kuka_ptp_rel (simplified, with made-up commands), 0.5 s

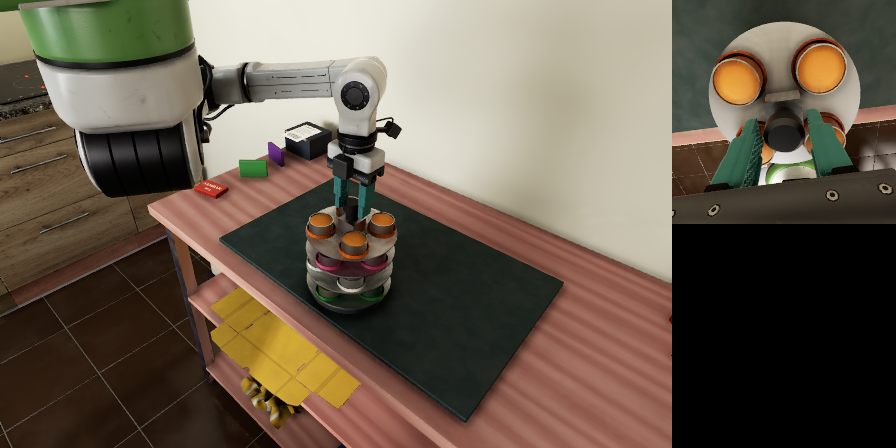R joints -59 79 86 121 -83 -99 115, 682 -2 227, 0 0 -100, 7 -100 0, 45. Torso joints 522. Base. Camera 165 -450 684, 58 55 -59, 70 -71 2

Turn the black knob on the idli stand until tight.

PTP_REL {A1 -0.14, A2 1.26, A3 0.60, A4 -0.05, A5 -0.83, A6 1.20, A7 -58.10}
SET_torso({t1 -0.8})
